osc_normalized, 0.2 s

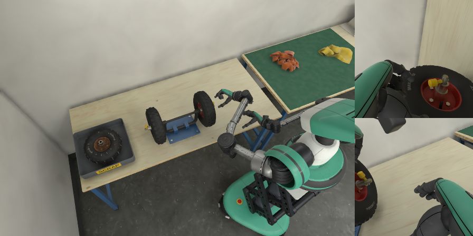R 428 -22 160, 51 64 -57, 78 -63 -2, 96, tips 15 -12 123, 21 106 124, 4 106 125, -13 107 122, -28 104 102. L 597 75 252, 27 65 -71, -93 37 0, 45, tips 15 -7 124, 16 -90 125, 7 -43 74, -10 -40 66, -21 -39 60. Base. Camera -38 780 1462, 47 -28 -84, -55 -84 -2

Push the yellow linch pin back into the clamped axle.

[-0.084, -0.227, 0.091, 0.000, 0.000, 0.000, -1.00, 0.000, 0.000, 0.000, 0.000, 0.000, 0.000, 0.000, 0.000, 0.000, 0.000, 0.000, 0.000, 0.000, 0.000, 0.000, -0.142, -0.093, 0.231, 0.000, 0.000, 0.000, -0.39, 0.001, 0.074, -0.005, 0.000, -0.062, -0.005, 0.000, 0.000, 0.000, 0.000, 0.000, 0.000, 0.000, 0.000, 0.000, 0.000, 0.000, 0.000]
